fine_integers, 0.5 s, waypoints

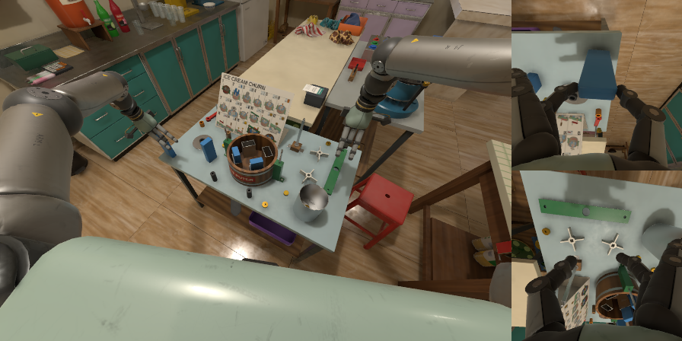R 655 -268 244, 1 0 -100, -98 19 -1, 60, tips 0 -40 145, 23 101 131, 0 38 146, -23 101 131. L 652 559 136, 17 -11 -98, 44 90 -2, 55, tips 0 38 145, 23 -100 131, 0 -34 146, -23 -101 130. Base. Camera 127 12 735, 55 8 -83, 14 -99 0
65454,-26826,24439,-20017,24146,-56,6033,0,-4034,14459,2303,10067,13096,0,3769,14627,-2303,10101,13065,65221,55870,13581,6608,28766,-982,5476,0,3798,14541,2303,-10013,13143,0,-3448,14649,-2303,-10127,13045,0,0,0

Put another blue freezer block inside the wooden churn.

65466,-26796,24430,-20017,24145,-52,6041,0,-4088,14477,2303,10338,12832,0,3881,14647,-2303,10346,12826,65241,55723,15409,6607,28767,-981,3482,0,1484,13894,2303,-9204,13798,0,317,13324,-2303,-9271,13684,0,1,0
